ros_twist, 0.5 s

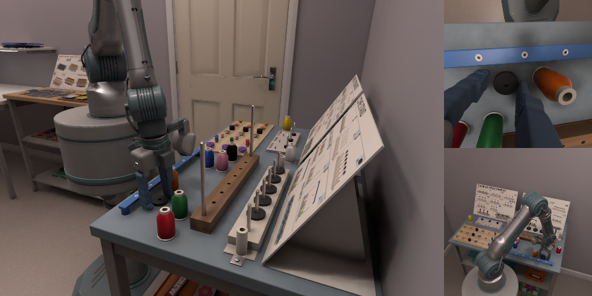R 392 -275 16, 5 12 -99, 42 90 13, 50. Base. Camera 716 -834 395, -27 89 -37, 95 30 1

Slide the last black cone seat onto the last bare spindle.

twist: {linear: {x: -0.002, y: -0.001, z: -0.005}, angular: {x: 0.00, y: -0.01, z: -0.01}}
gripper: {position: 0.053}
cmd_vel: {linear: {x: 0.000, y: 0.000}, angular: {z: 0.000}}
